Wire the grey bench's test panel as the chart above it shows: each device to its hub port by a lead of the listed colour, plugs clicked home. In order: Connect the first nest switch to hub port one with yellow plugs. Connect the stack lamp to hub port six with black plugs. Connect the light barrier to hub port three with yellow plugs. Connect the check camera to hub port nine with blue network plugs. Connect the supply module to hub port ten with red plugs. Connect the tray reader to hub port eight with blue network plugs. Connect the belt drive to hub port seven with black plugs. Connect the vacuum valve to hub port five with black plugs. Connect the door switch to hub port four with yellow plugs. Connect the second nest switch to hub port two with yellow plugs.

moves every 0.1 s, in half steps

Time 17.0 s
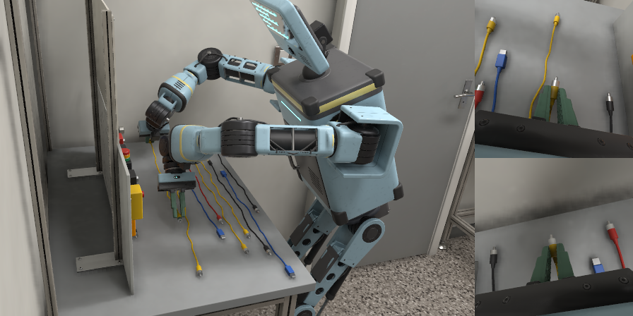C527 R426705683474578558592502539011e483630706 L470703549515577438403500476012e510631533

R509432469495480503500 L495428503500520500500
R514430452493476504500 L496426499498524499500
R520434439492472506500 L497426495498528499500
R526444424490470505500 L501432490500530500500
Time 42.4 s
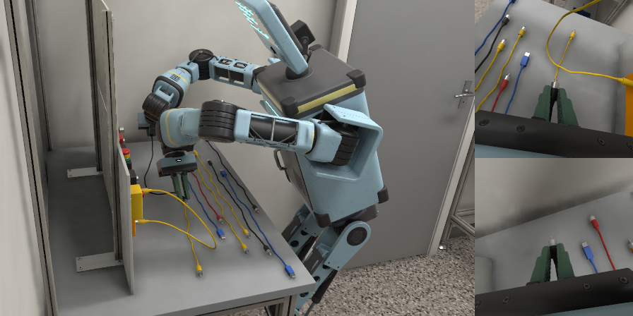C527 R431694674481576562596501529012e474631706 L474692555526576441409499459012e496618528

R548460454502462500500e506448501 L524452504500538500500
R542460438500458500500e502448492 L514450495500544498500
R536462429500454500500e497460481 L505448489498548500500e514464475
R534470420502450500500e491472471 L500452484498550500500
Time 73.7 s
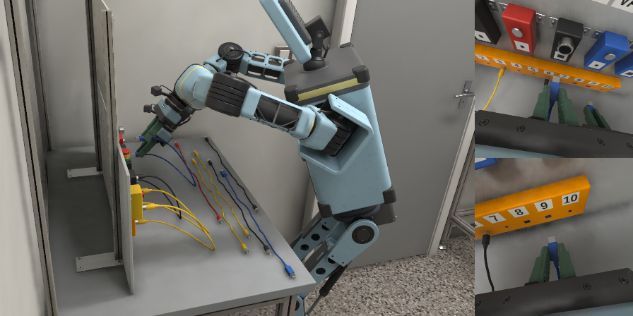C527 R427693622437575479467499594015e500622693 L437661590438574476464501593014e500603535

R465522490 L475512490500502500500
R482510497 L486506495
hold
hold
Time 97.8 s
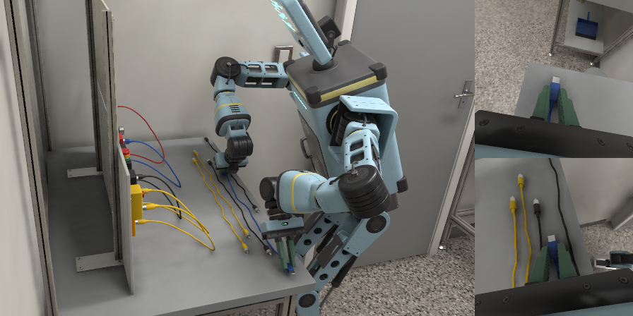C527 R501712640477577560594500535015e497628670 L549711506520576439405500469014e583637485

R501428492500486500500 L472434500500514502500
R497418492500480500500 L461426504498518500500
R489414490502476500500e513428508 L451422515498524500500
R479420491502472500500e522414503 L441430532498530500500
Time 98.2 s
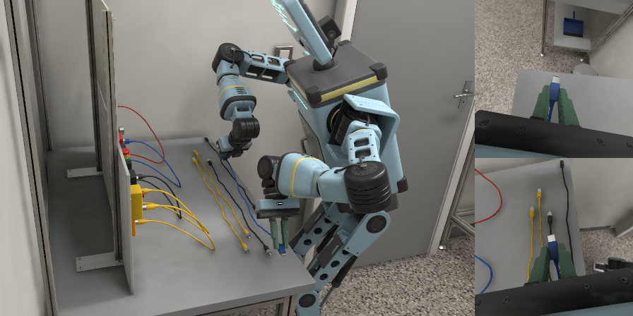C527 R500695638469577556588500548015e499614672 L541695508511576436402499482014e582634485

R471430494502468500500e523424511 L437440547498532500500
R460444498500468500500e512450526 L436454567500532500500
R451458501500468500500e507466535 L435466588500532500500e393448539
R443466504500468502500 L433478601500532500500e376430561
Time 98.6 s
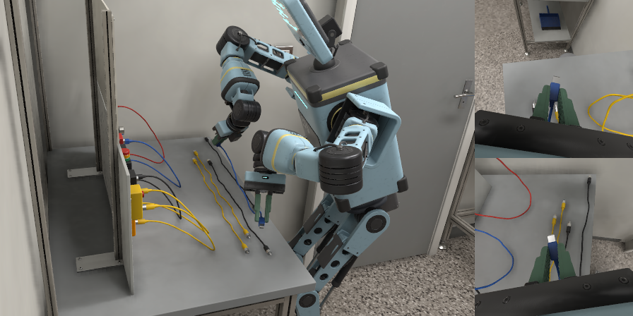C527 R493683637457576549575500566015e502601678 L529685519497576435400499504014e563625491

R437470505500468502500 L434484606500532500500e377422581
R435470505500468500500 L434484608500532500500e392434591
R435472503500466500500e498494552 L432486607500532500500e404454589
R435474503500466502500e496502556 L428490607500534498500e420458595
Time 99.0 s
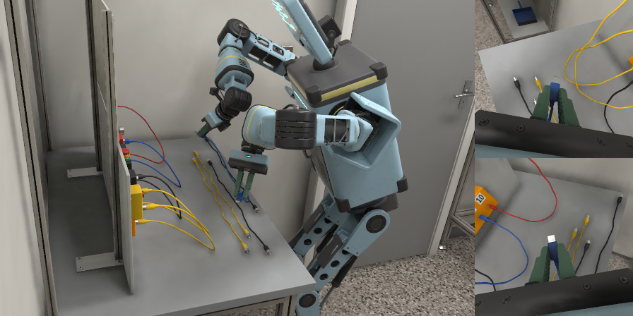C527 R478676638445576535554500584015e502598688 L512681546479575437405499531014e539611511

R435470505500466502500e502494555 L424488606500534500500e434460595
R435470505500466502500 L420486604500534502500e447472585
R437472503500468500500 L418488603502534500500
R437470501500468500500 L417488601502534500500
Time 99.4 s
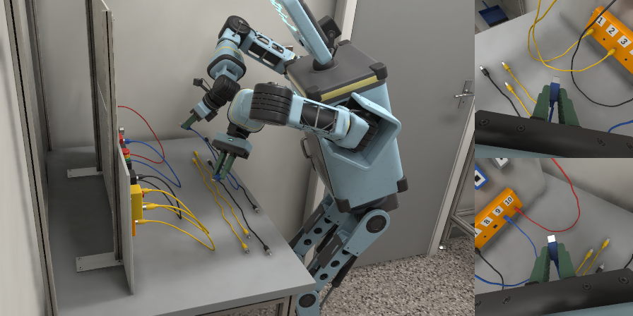C527 R465670639438575522534501594015e503597699 L497678566466575443414500551014e526605531

R439472503500468502500 L415490601500534502500
R439474503500468502500 L413490599500532502500
R439472503500468502500 L413490601500532500500
R441474502500468500500 L413490599500532502500e478506570
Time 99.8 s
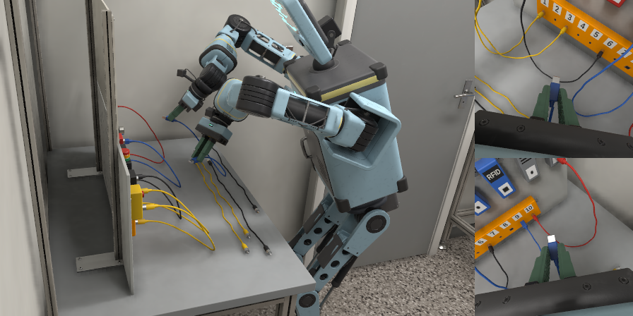C527 R449663640434575504507500600015e504598709 L476676591452575454431501572014e519606547

R441474500500468500500 L414492595502532502500e479516562
R444478498500470502500e503508523 L413502582502532502500e483530550
R447486492500472502500 L412516564500530502500
R448490482500474502500 L409526543500526502500
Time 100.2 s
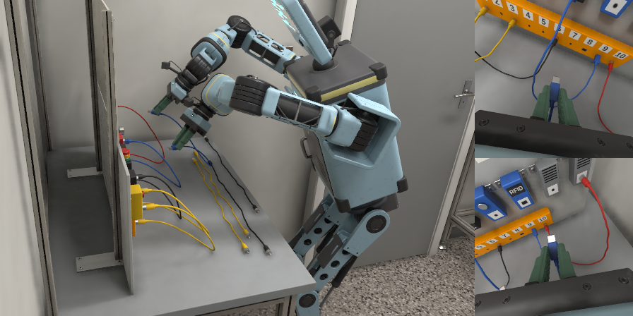C527 R438659640434575491487500599015e505600714 L460676608444575465447500585014e515611560

R451506475500478500500 L410544523502522500500
R452512467500482500500 L409554501502518502500
R453518463500486500500 L412560483500516502500
R457520463500490502500 L421556474500512502500
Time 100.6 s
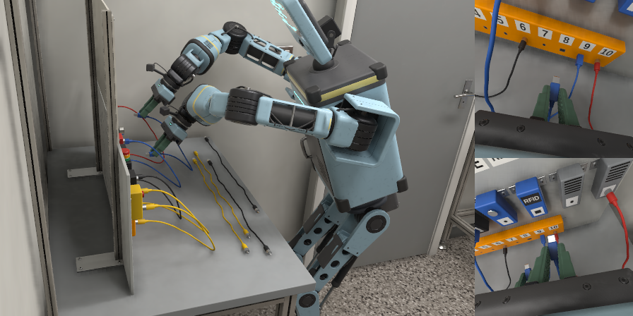C527 R426661633437575480470500595015e501605709 L438687612439575474462501593014e512622566

R462518466500492502500 L431548474500508502500
R468516473 L447536478
R473512480500498500500 L460524480500502502500
R484506488 L478512485
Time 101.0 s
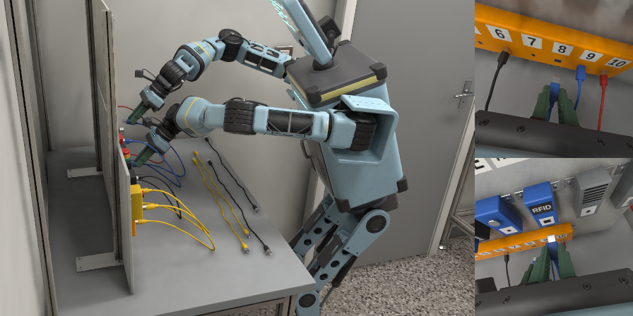C527 R419665627437575478467500594015e498610701 L426695608437574477466500594014e511631568

L493506491500500500500
hold
hold
hold
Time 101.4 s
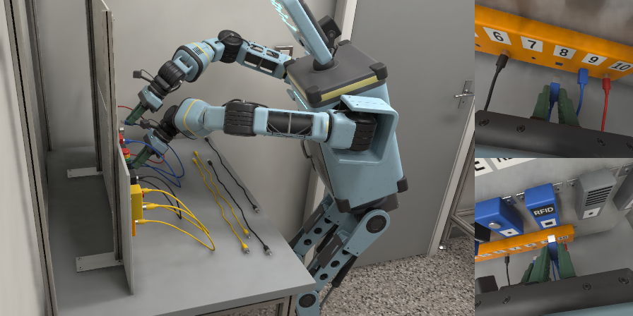C527 R418665626437575478466500594015e498611700 L425696607437574477466500594014e511631568

hold
R500500502
hold
hold
hold
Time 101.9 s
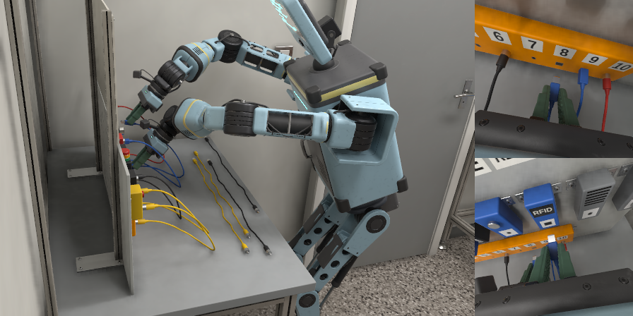C527 R418665627437575478466500594015e498611701 L425696607437574477466500594014e511631568

R490498497503500490500 L490500497
R483496493507500483500 L481498493
R479496491507500479500 L477500493
R481498491507500481500 L479500493
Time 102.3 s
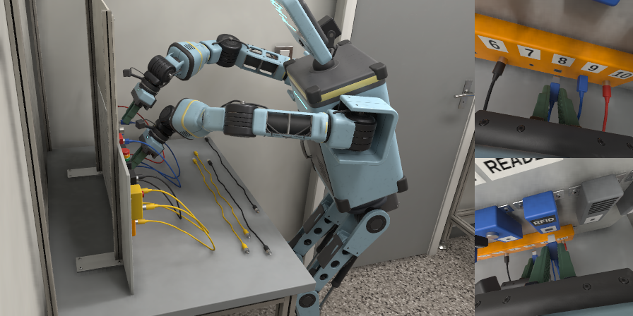C527 R415664626446582481467500594015e497613693 L421695606437574477466500594014e511633570

R489498494504500488500 L487500494
R496498497 L494498497
R496500499 L496498499
R494500499 L494498499
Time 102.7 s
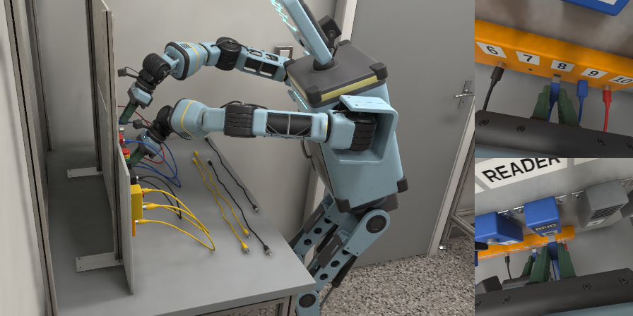C527 R413664625450585482467500594015e497615688 L419695605437574477466500594014e511634571

R488500496 L488500496
R485500494 L484500496
R487500494500498500500 L488500496
L493500495
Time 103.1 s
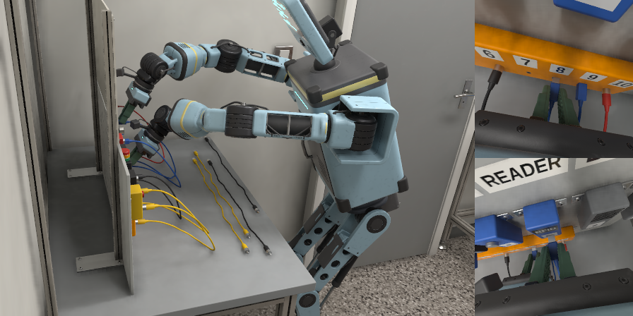C527 R412664625452586483466500594015e497616685 L418695605438575477466501594014e511635573

hold
hold
R498500498498500502500
R506500501
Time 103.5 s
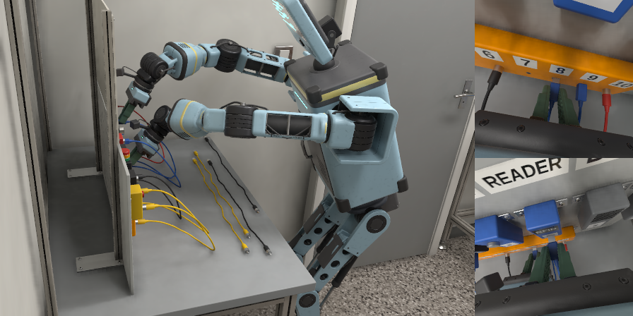C527 R412664624452586482466500594015e497616685 L418695605438575477466500594014e511635573

R508502503500498500500
hold
R498498500
R494500497 L498500498
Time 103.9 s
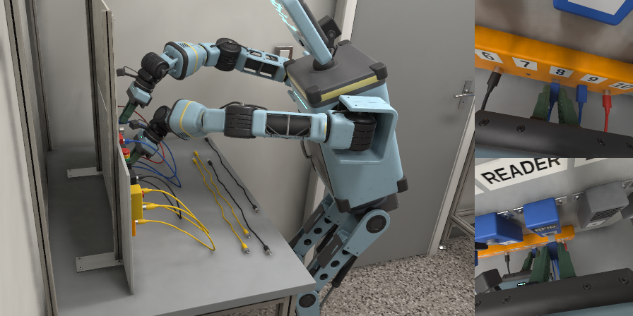C527 R413664625452586482465500594015e496615687 L417695605437575477466500594014e511635573

R491502495
R487500494
R490500497
hold
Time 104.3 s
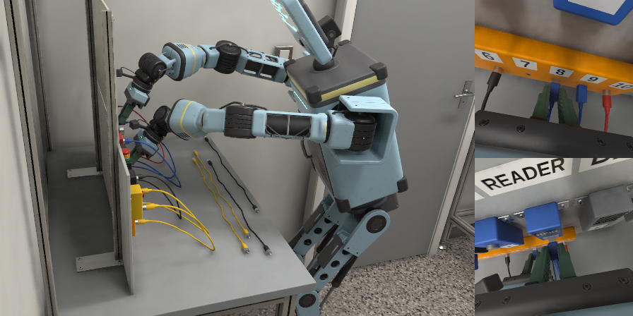C527 R411664624452586482466500594015e496617684 L417695605437574477466500594014e511635573

hold
R486498496 L489500494
R479498495 L481500491500500502500
R477498493 L475500488
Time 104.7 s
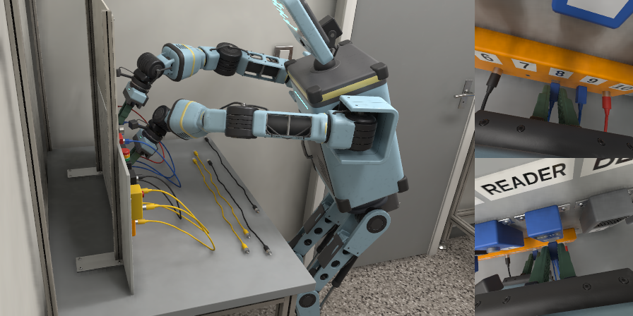C527 R410664624453587482465500594015e497618681 L417695604438575477466500594014e512636574

R473498492 L474500486
L475502488
hold
R482500495
hold
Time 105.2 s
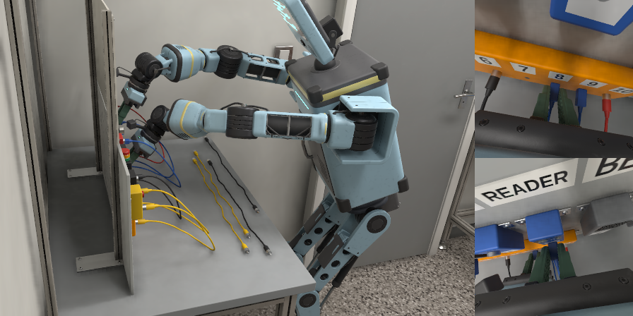C527 R409664623454587483466500594015e497619677 L416695604438575477466501594014e512637576

R484500496 L481502489
R494500499500500502500 L491500495499500504500
R504500503500500500512 L500500500500500502511
R506500503 L502500500500500500500
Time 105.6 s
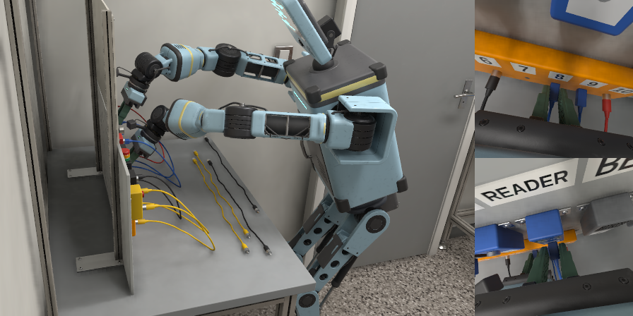C527 R409664623454587483466500594025e497618679 L415695604438575477466500594023e511636574

hold
hold
R502498502 L504498503
R511494506 L514492504
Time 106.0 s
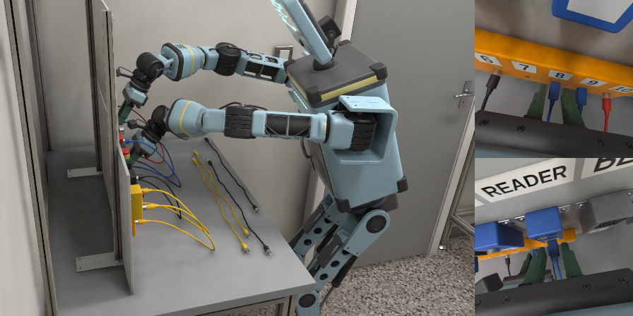C527 R410664624454587483466500594027e497618681 L416695604438575477466500594025e511636574

R525488512 L525486508
R534482517 L540478514500498500500
R541482524500502500500e506462555 L554472520
R550482531500506500500 L568466522500496500500
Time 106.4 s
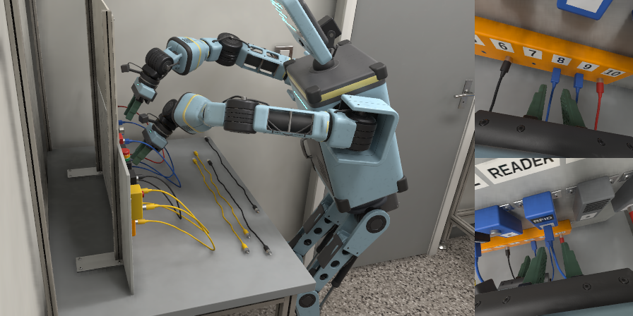C527 R418660628453587483467500594027e497611692 L426690608438575477465500594025e511629568

R557484537500508500500 L579464524500492498500
R561488541500510500500 L590464517500490498500
R564492546500514500496 L598466508498486498497
R562502543502520500500 L600472490498480498500
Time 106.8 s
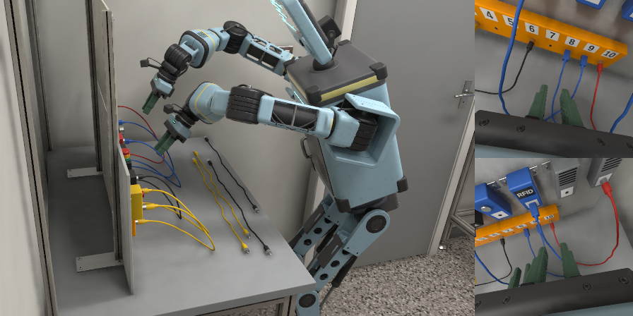C527 R432658637451586488476500597023e501603707 L446682611440575471457500590022e513618562

R561514541502526502500 L600480476500474498500
R557524537502532502500 L599492458500470498500
R554530532502534502500e513478508 L593500441500466498500e511478465
R555536526504538503500e507482493 L592510422500462498500
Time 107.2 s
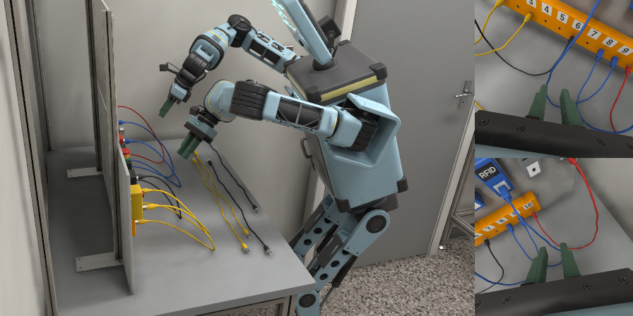C527 R444663645447585501500498600023e505598713 L467680600448575459438499578022e515612555

R555540524503542505500e500492486 L592516410500458498500
R555544522503544505500e497494477 L591520404500458498500
R555546524503546505500 L589522402500458498500
R555544522501546504500 L591524400498456498500
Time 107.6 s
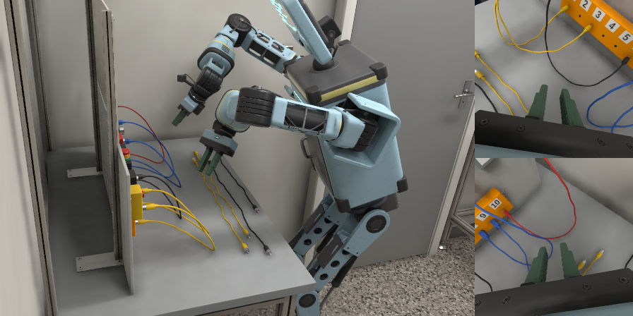C527 R457673650448582521533497594023e505597708 L487685579463576446417499556022e519612542

R557544522501544504500 L593522402498454498500
R557546522503544505500 L593522404500456498500e531492438
R558546520503546505500 L591522402500456498500e537484439
R560544521501546504500 L591522402500456498500e542498431
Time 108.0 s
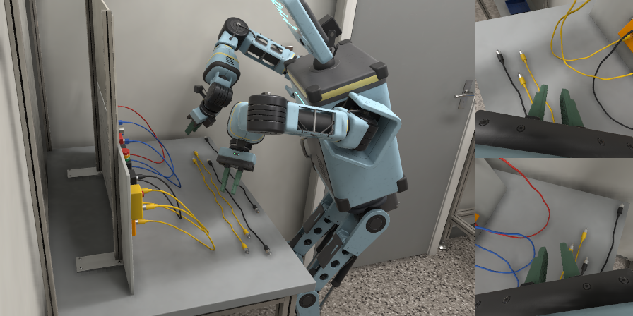C527 R468681654453580537559497580023e502599701 L504689561479576438405498530022e525611528

R560548521502544502500 L593526404501456496500
R556544520503544505500 L588524412500458498500
R554550518503542505500 L582528419500460498500
R546550515501538504500 L573530428500464498500
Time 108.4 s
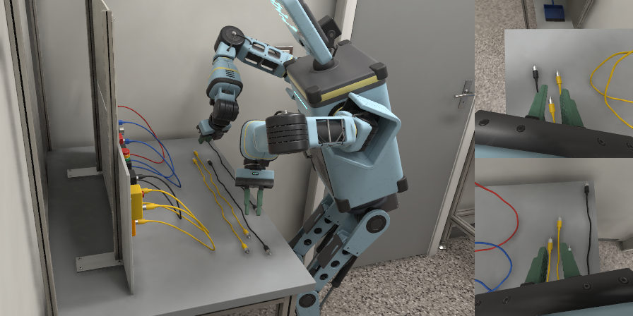C527 R482694659467578553584499554023e499606695 L526695539502577436400499496022e537616510

R538546514501532504500 L561530440500468500500
R531540511502526502500 L547528452500474500500
R525536508500522502500 L536526463500480500500
R517532507500516500500 L524526477500486500500
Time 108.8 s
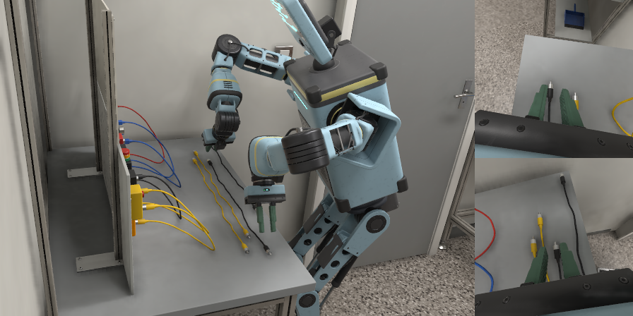C527 R488701661476577559593500538023e497613691 L535701530513577437402499479022e548621500

R510526503502510500500e496516487 L514522488500490500500
R504516503e499504490 L507512493
L503504496
L500500502500500500500
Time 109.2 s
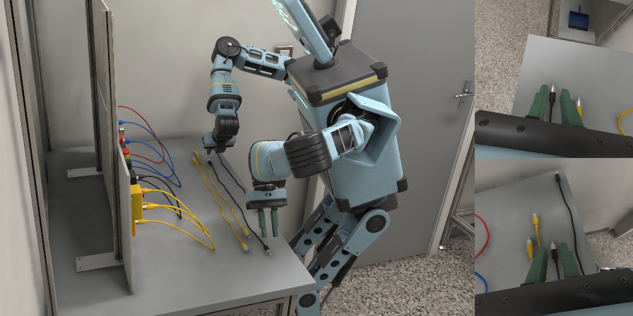C527 R489704661478576560594501534023e497615690 L537704528515577438403499475022e549623499

R502504500
R498502500 L498502500
R496516499 L496516497500494500500
R492534501498498500500 L494530497498488498500
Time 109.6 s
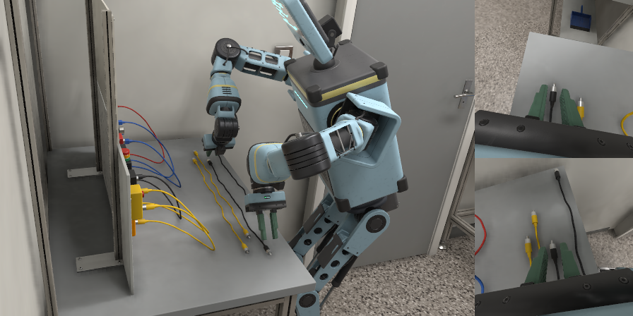C527 R489708661478577560594500534023e496616689 L537707528518577438404500472022e548624499

R490542501 L494538499498488498500
R492542499500498500500 L496540501500492500500
R498534500 L498534500
R500522500 L500522500
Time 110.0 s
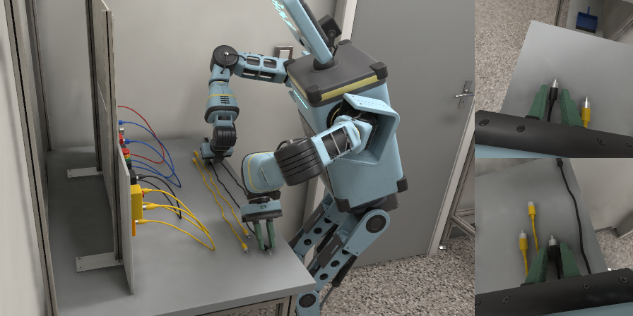C527 R488715661478577560594500535023e495622688 L536714528521576439406500467022e545629501

R500510500 L500510500
hold
hold
R500504500500500500477 L500502500500500498477
hold
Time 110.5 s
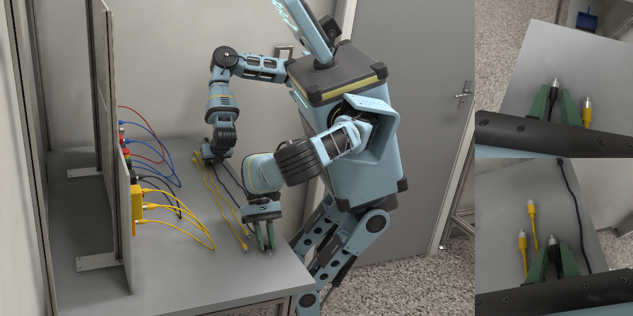C527 R488716661477576560594500535023e495623687 L536715528522576439406500467022e544630502

hold
R498502500498500500500 L502502500502500500500
hold
hold
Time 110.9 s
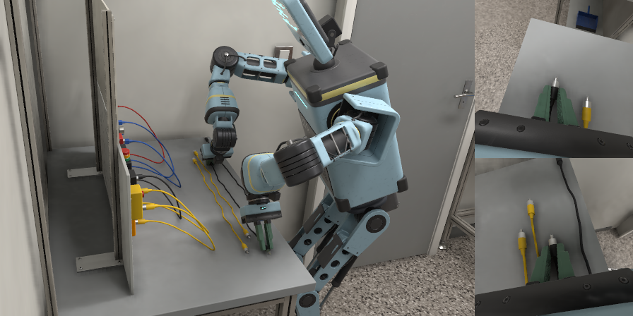C527 R488716661478577560594500535012e495623687 L536715528521576439406500467012e545630501

hold
R498488498500498500500 L500486502
R500470498500496500500 L500468502500502498500
R501448496500494500500 L495450503500508500500
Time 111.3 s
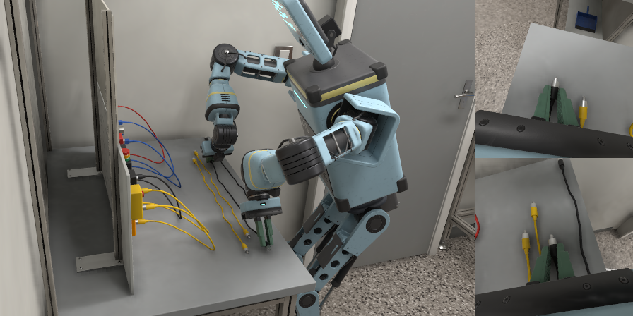C527 R488713661477577560593500537012e495621688 L535711528521576439405501468012e546628501

R501438494502488498500 L493440509498512500500
R495428491504482499500 L482432516498518500500
R487422490506476499500 L470428524500524500500
R475420490506470499500 L460428537500530500500
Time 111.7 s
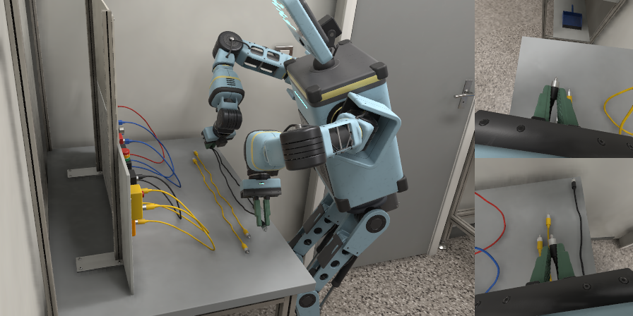C527 R486695659468575557586498551012e498610690 L530695533511577437401500484012e546620502

R465420491506466499500e522438515 L448430549498536500500e466450540
R455426491507460497500 L435440561498540500500e454452554
R447436492508458497500 L425456570500542502500e453460560
R436446493508456499500 L416468581500546502500
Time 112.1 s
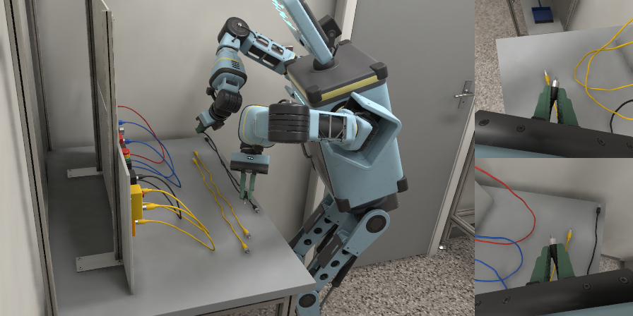C527 R475680657453573549566493574012e502598695 L516683547490576436401500515012e537610512

R430458494508456499500 L410480588500546500500
R426458493508456499500 L406482593500544502500
R426464493508456497500 L406486593500544502500
R426464493507456497500 L406486591500544500500e466486570
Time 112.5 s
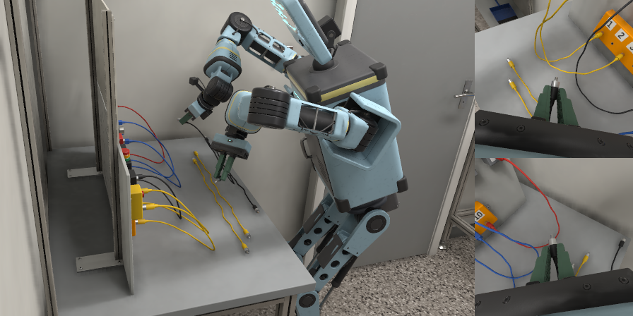C527 R459671656440572535538487592012e505594702 L495679568470575442412501547012e526607529

R428462492506456499500 L406488593500544500500
R430462492508456499500e504506541 L403486595502544502500
R430464492508458499500e500516542 L404488591502544502500
R430470492506460499500e501512533 L405494585502542502500
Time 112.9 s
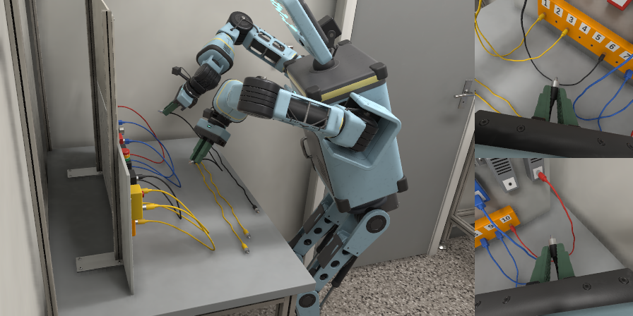C527 R443663654432571519507481598012e506595711 L474676588453575454431501573012e520606543

R433474490506460499500 L406504575500540502500
R435480489506464499500 L407516559500536502500
R439488485504468499500 L407526541502532502500
R440498483504472499500 L406538523502528502500
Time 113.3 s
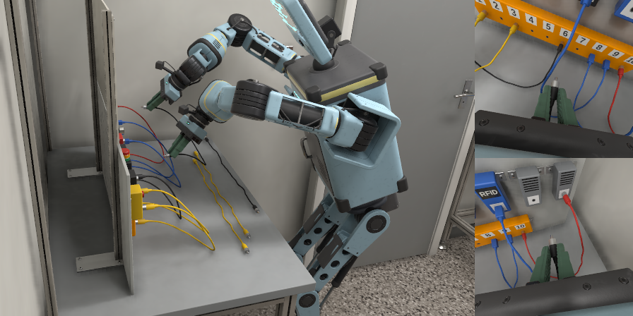C527 R429660651430571503481477595012e506598714 L454680600442575468452501588012e516611552

R440506481504478499500 L406546507502524502500
R444512480504484499500 L412552491502518502500
R448516480502488500500 L420554480500512502500
R456516482500490500500 L433548476500508500500
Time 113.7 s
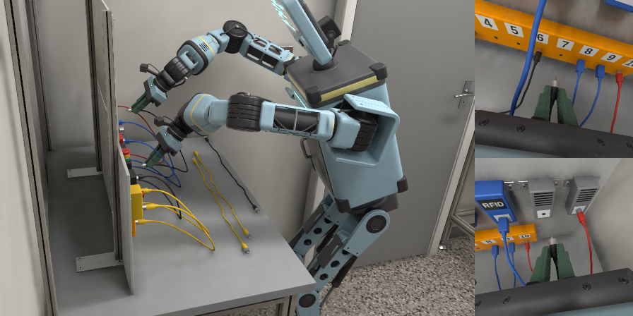C527 R417663647431572497470475592012e502603709 L436691599438575475463501593012e513621555

R464514485500494500500 L443538478500506500500
R467510489 L454528481500504502500
R473510490500498502500 L466520483
R485506494 L482510487
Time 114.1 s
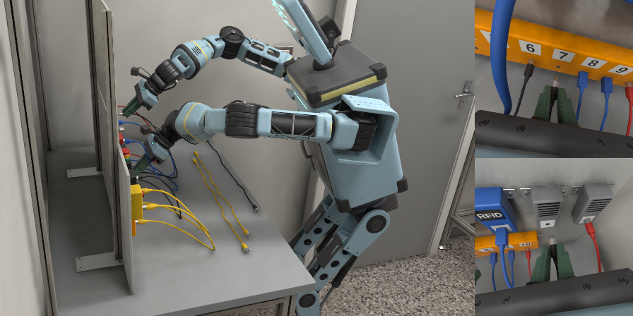C527 R410665645431572495468475591012e499608704 L427696595437574476466501594012e512628557

hold
hold
hold
hold
hold
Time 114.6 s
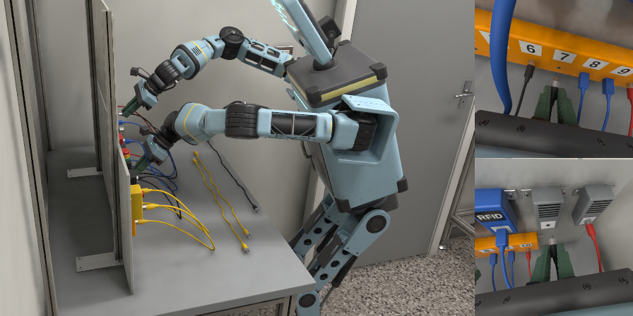C527 R410665645430572495468475591012e499608704 L427696595437574476466501594012e512629557

R491498495 L490498497
R481498489500500498500 L481496493
R479500489 L481498493
R483500493 L483498493
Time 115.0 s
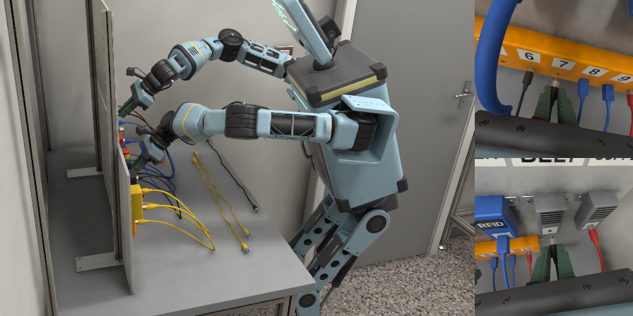C527 R407665643431572495467475591012e498610701 L424696594438574476465501594012e512630558

R484498496 L483498493
R482500495 L483500493
R479500495500500502500 L479500489500500500500
R475502492 L473502488
